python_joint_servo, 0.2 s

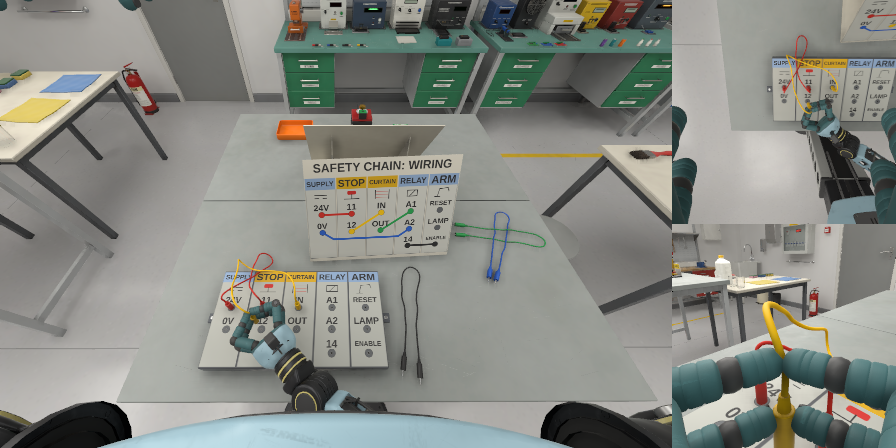R joints -17 1 -57 90 39 17 38, 307 195 971, 70 71 0, 71 -70 -1, 0, tips 19 -8 109, 19 7 108, -19 11 108, -19 -11 108. L joints 153 23 -138 53 -39 115 -74, 470 272 1467, 0 0 -100, 0 -100 0, 112, tips 19 66 131, 19 -66 131, -19 -66 131, -19 66 131. Torso joints 832. Base. Head 0 53. Camera 128 1 1524, 60 0 -80, 0 -100 0
right.servo_j([-0.297, 0.022, -1.004, 1.566, 0.684, 0.298, 0.672])
right.gripper.move(0.000)
right.move_thumb(0.019, -0.008, 0.109)
right.move_index(0.019, 0.007, 0.108)
right.move_middle(-0.019, 0.011, 0.108)
right.move_ring(-0.019, -0.011, 0.108)
left.servo_j([2.671, 0.409, -2.403, 0.917, -0.675, 2.005, -1.292])
left.gripper.move(0.112)
left.move_thumb(0.019, 0.066, 0.131)
left.move_index(0.019, -0.066, 0.131)
left.move_middle(-0.019, -0.066, 0.131)
left.move_ring(-0.019, 0.066, 0.131)
torso.move(0.832)
base.move(0.000, 0.000, 0.000)
head.move(0.001, 0.919)

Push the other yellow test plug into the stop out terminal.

right.servo_j([-0.287, 0.026, -1.009, 1.552, 0.686, 0.306, 0.681])
right.move_thumb(0.019, -0.001, 0.105)
right.move_index(0.019, -0.002, 0.101)
right.move_middle(-0.019, 0.002, 0.101)
right.move_ring(-0.019, -0.003, 0.103)
